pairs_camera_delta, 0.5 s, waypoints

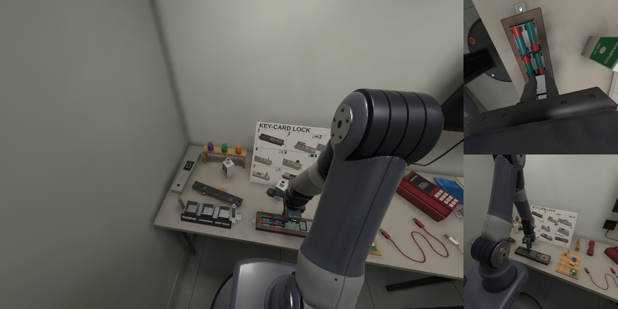R 219 254 715, 0 68 74, 11 -73 67, 19. Base. Camera 768, 0 -68 -73

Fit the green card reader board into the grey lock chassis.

position x=+118 y=+15 z=-29 rotation rx=+0.0 ry=-22.5 rz=-24.6 grip=+13 | base forward=+0 left=+1 turn_left=+0.0
